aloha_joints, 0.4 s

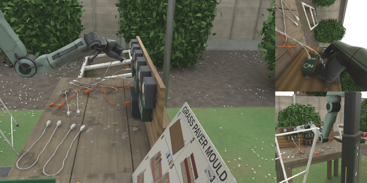R joints 30 22 96 47 -69 -103, 738 -211 222, 74 -30 -60, 48 86 15, 1, tips 21 41 129, 25 69 132, 8 54 75, -13 52 67. Torso joints 659. Base. Camera -85 -1376 613, 58 72 -38, 79 -62 3
[0.525, 0.385, 1.675, 0.818, -1.196, -1.789, 0.01, 0.021, 0.041, 0.129, 0.025, 0.069, 0.132, 0.008, 0.054, 0.075, -0.013, 0.052, 0.067, 0.659, 0.000, 0.000, 0.000]

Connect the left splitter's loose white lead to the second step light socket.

[0.526, 0.405, 1.642, 0.825, -1.187, -1.798, 0.00, 0.025, 0.063, 0.117, 0.029, 0.048, 0.119, 0.008, 0.054, 0.074, -0.013, 0.053, 0.066, 0.659, 0.000, 0.000, 0.000]
